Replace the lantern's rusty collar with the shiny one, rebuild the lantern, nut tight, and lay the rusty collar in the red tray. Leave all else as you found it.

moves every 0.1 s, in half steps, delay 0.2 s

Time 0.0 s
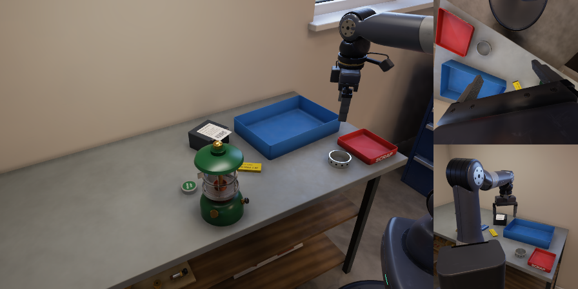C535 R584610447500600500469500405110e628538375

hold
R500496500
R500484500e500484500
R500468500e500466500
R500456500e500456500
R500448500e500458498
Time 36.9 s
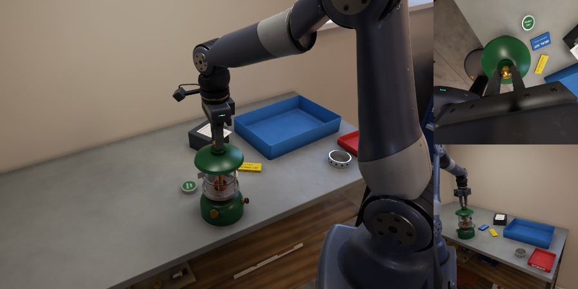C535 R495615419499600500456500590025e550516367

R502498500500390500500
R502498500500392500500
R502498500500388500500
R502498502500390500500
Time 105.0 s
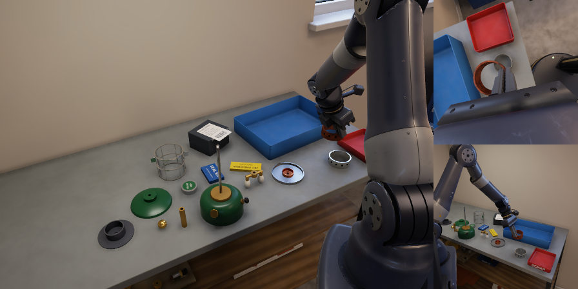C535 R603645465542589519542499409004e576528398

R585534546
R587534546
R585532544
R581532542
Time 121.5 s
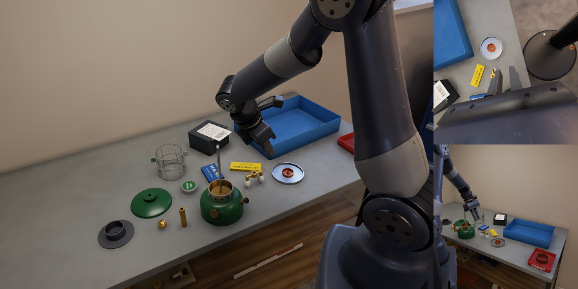C535 R535634431542588521544500410018e549520376

R569564538
R565570534
R559578531502498500500
R547584527
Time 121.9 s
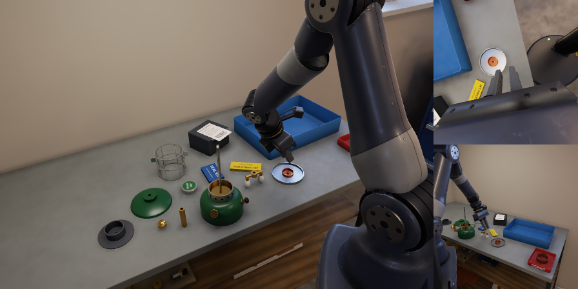C535 R552650440542588520545499411018e550526389

R530576517
R514558508
R504534502
hold
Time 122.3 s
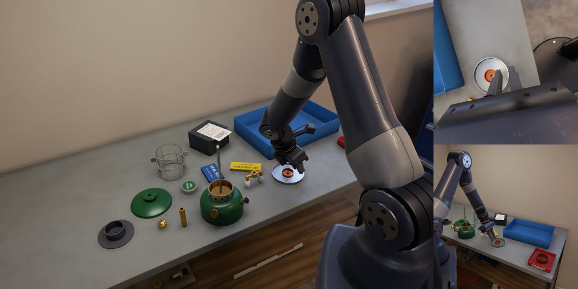C535 R560666444542588521546499411018e549536402

hold
hold
hold
hold
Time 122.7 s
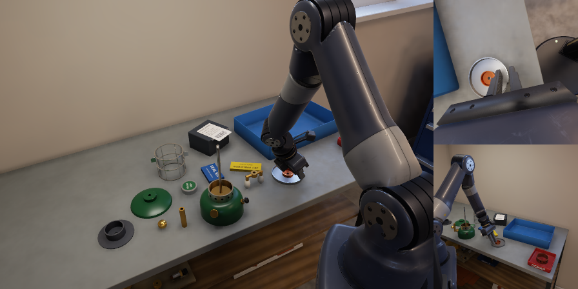C535 R560668444542588521546500411018e548537403

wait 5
R500500498
hold
hold
hold
R500508500
R500518500
R500526500
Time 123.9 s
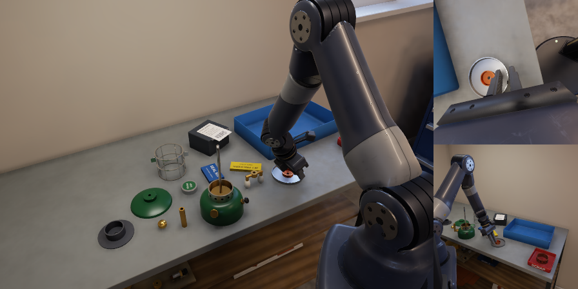C535 R559669444542588521546500411018e548537403

R500528500
R500520500
R500510500500500500482
R500504500
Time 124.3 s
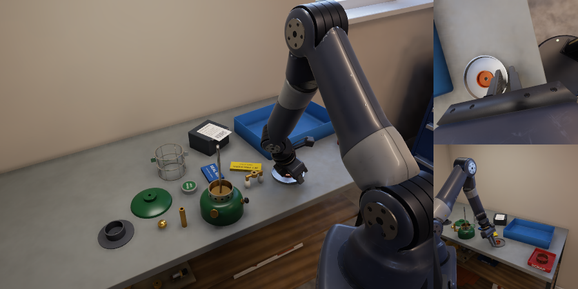C535 R559674444542588521546499411018e546541406

R500502498
R500502498
hold
hold
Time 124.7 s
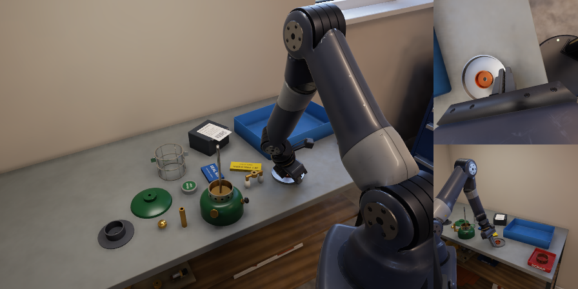C535 R559674444542588521546499411003e546542407

R500500500
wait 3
R500500498500500500516
hold
hold
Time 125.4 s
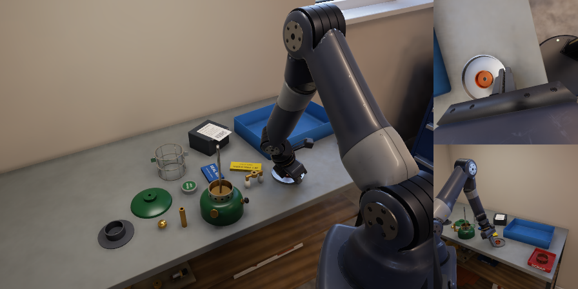C535 R559674444542588521546499411002e546542407

R502498500
R502494500
R502486498
R498480502
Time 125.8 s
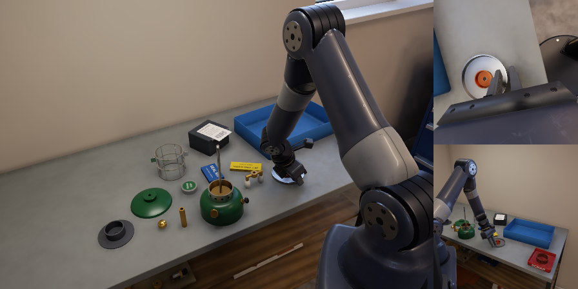C535 R559674444542588521546499411018e546542407

R494478510
R489482522502500500532
R481488538
R477492547
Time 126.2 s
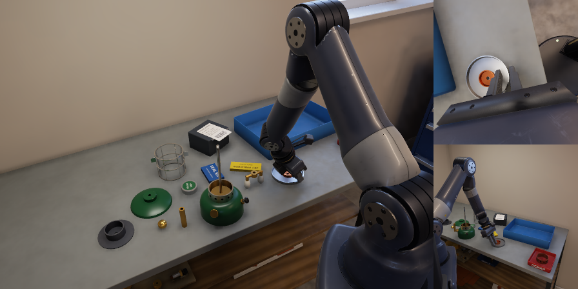C535 R558670446542588521546499411019e547539405

R481496538
R489498522
R494498510500500502500
hold
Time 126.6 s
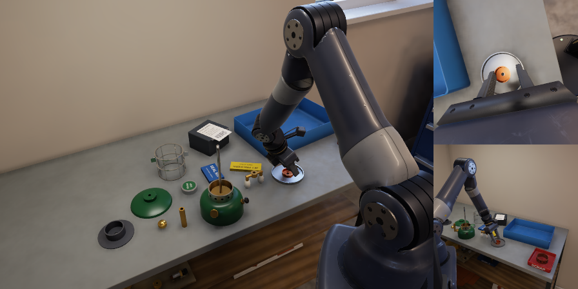C535 R554669455543588522546500411050e546542406

R502498500500500500500
hold
hold
R500512498
R500524498
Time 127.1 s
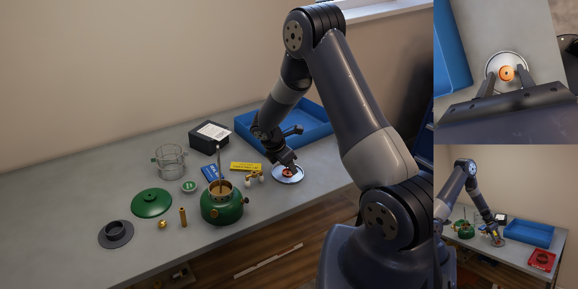C535 R554669455542588521546500411050e546542407

R500522500
R500514500500500500484
R502508498
hold
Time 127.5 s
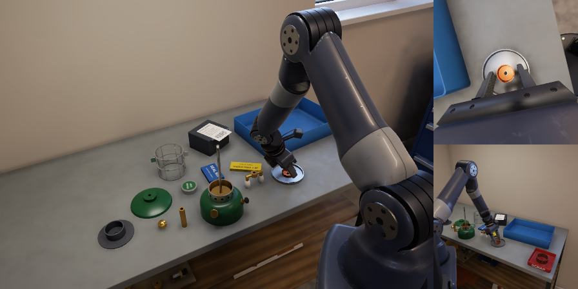C535 R554673455542588521546500411050e545545409

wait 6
R500500500
hold
hold
R500498500
R500496500
R498496502
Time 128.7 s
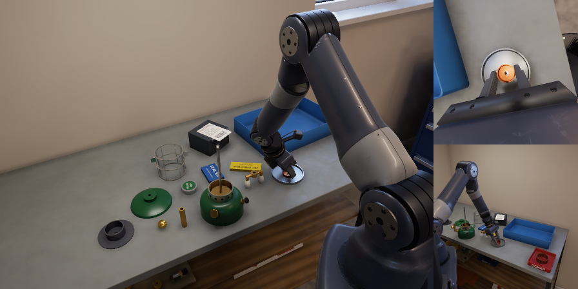C535 R554674455542588521546500411039e545545409

R498496506
R498500504
R500504502
hold
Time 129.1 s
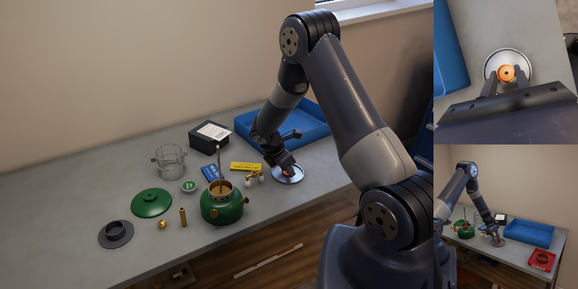C535 R553673456542588521546500411039e545545409

R500500498500500500512
hold
hold
R502498500
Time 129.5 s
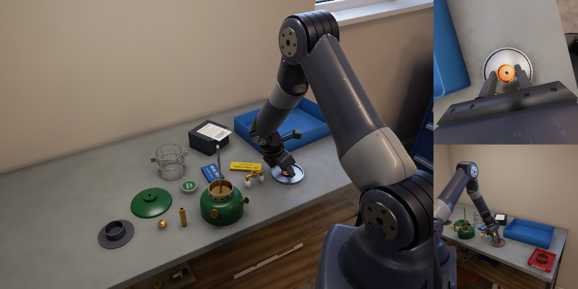C535 R553674456542588521546499411051e544546409

R502496500
R500486500
R502478496
R506478488
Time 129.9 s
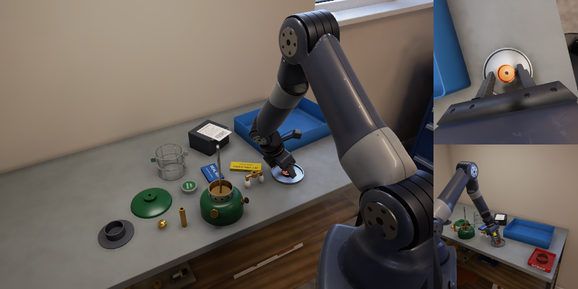C535 R553673456542588521546500411051e545545409

R511484478500500500468
R519492460
R527500447
R523504455
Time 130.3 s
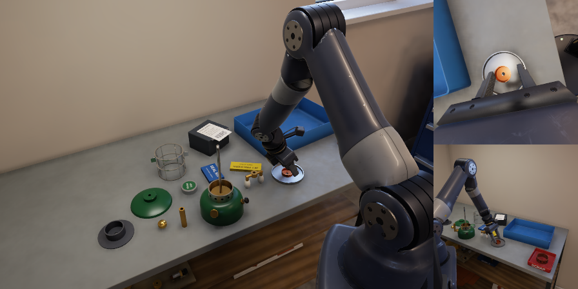C535 R556669451542588521546499411051e546540406

R517502468
R508500484
R504500494
hold
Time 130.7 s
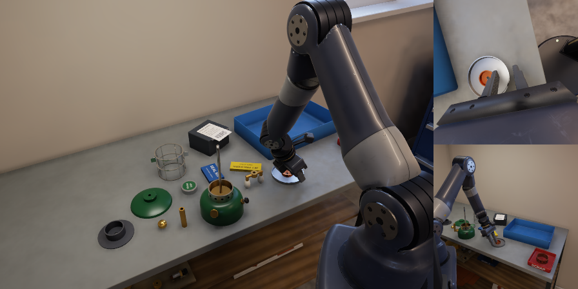C535 R559670444542588521546500411024e547538404

hold
hold
R500512500
R500524500
R500522500
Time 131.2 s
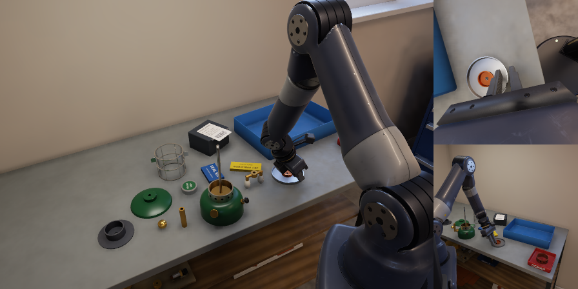C535 R559671444542588521546499411019e547539405

R500514498502500500482
R500508498
hold
hold
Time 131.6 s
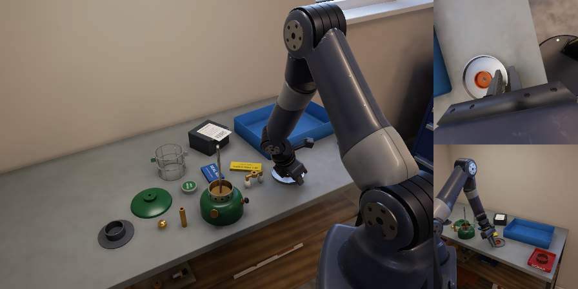C535 R559675444542588522545500411014e546542407

R502502500
hold
hold
hold
hold
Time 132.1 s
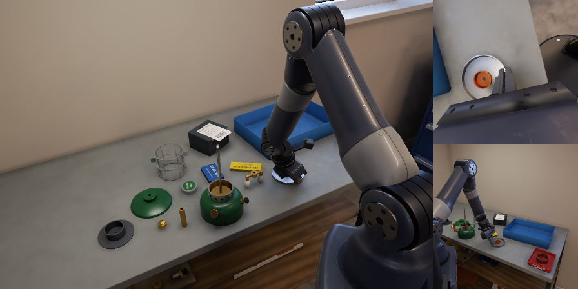C535 R559675444542588522546500411003e546542407

R502490500
R502476498
R500456498
R496438496
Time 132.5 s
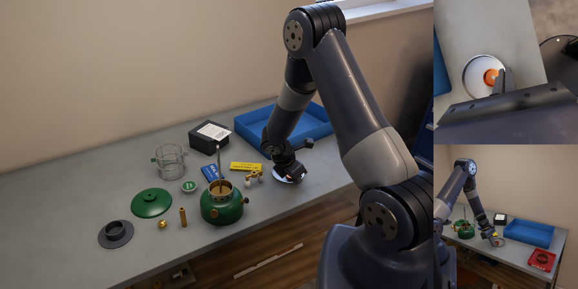C535 R559671444542588521546500411003e546540406

R494426494
R490422492
R486424488
R482424486
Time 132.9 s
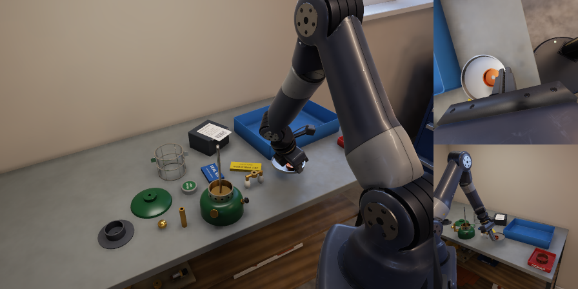C535 R558658443542588522546500411003e550530396

R478428485498500500500
R472430483
R467432479
R465436475
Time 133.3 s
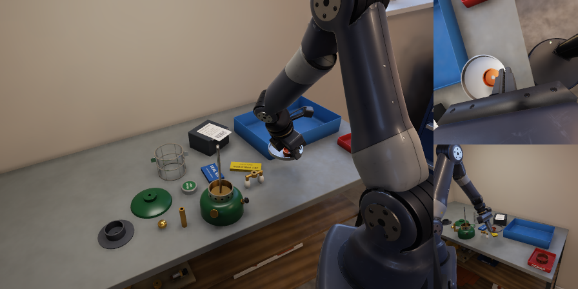C535 R553642440542588521546499411003e553522383

R461440473
R455444473500498502500
R453446471
R451448469
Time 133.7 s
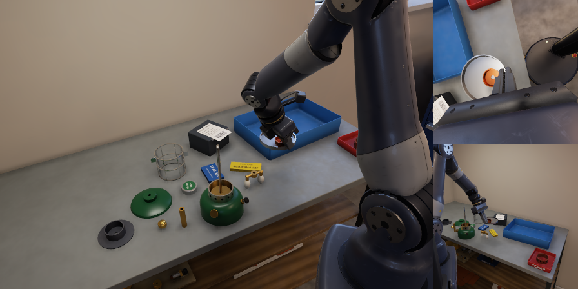C535 R544629434542588522546500411003e555517372

R449452467
R447456465
R445460463
R443462465
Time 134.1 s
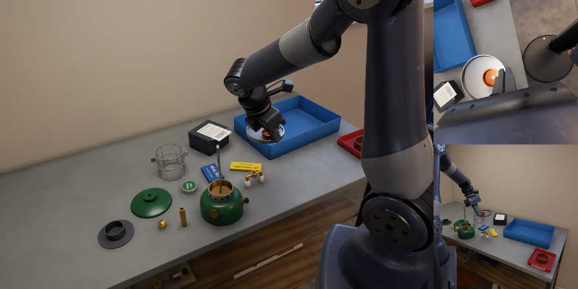C535 R533618427542588522547500412003e555514365

R441464463500498500500
R441468463
R441470463
R441474463
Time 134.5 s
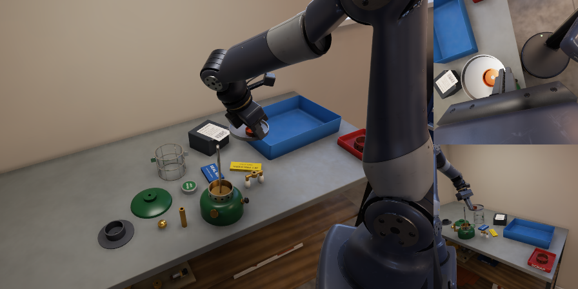C535 R520610419542588522547500412003e553514361

R439480461
R441488461
R451506469
R468522481
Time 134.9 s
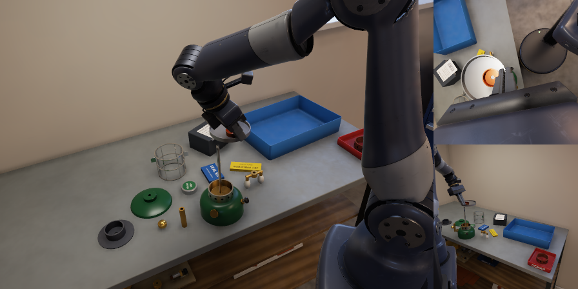C535 R507606411542588522547500412003e548515360

R482528490
R494524496
R500514498
hold
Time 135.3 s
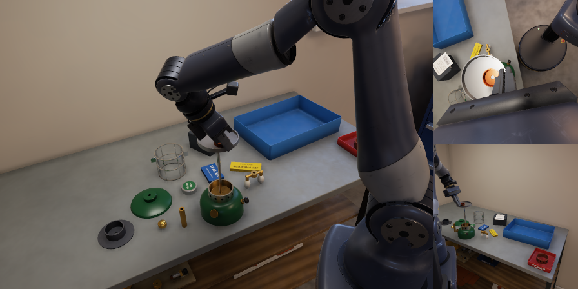C535 R502612408542588522547500412003e543517360

hold
R502498500500498500500
hold
hold
hold
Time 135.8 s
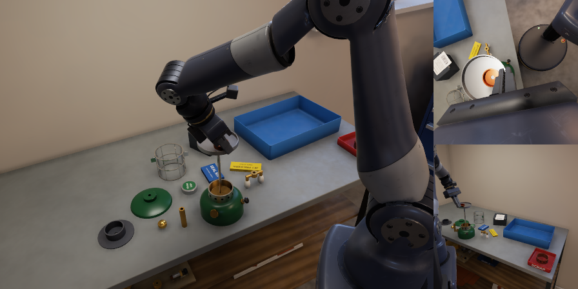C535 R502612407542588522548499412003e543517361

hold
R502498502
hold
hold
R502498500
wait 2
R502490500
R504482500
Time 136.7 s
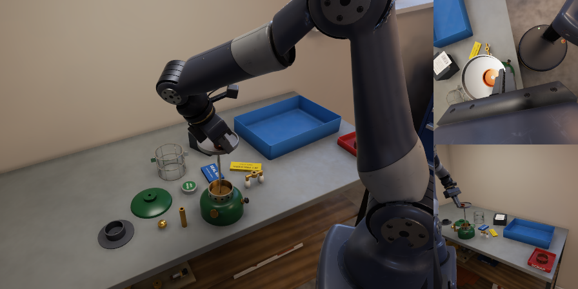C535 R502612408542588522548499412003e543517361

R508472504
R516470510
R532480519
R547496529
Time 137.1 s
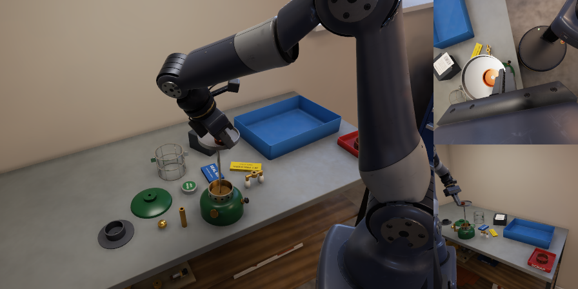C535 R504607409542588522548499412003e546516360

R555512535502502500500
R559522535
R559528535
R557532535
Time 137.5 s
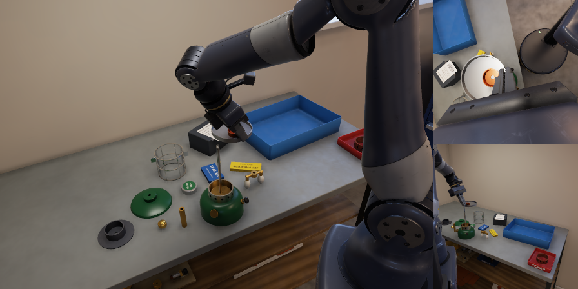C535 R516610417542588522547500412003e551515361

R557534535
R557536537
R557540535500502500500
R555540533
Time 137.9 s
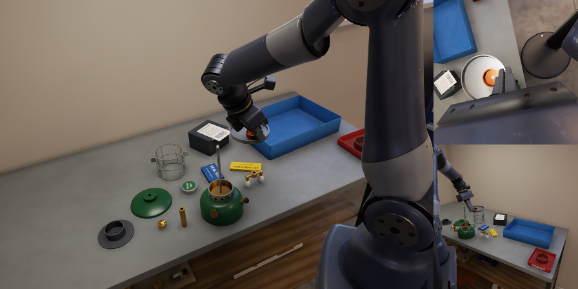C535 R527617424542588522547500412003e553515364

R553542533
R551544533
R549546531
R547548529502500500500
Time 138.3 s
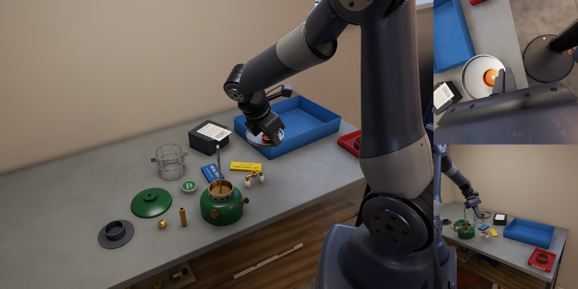C535 R539626431542588521546499411003e553516370

R547552527
R545554527
R541556525
R537560523
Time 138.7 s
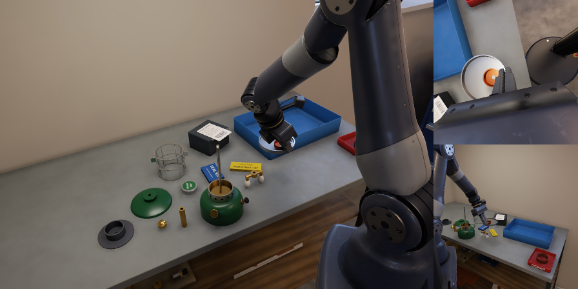C535 R550640438542588522546500411003e553520379

R533562521
R528564517
R524566515502502500500
R520566512
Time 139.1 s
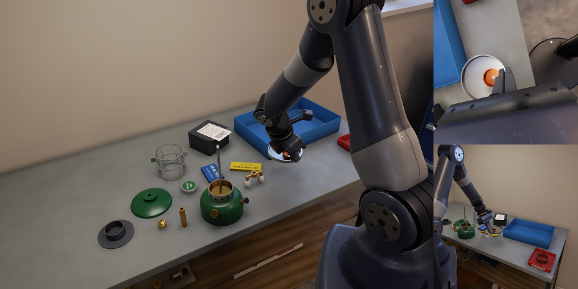C535 R556652442542588521546500411003e551527391

R514570510
R508566506
R506554502
R502538500
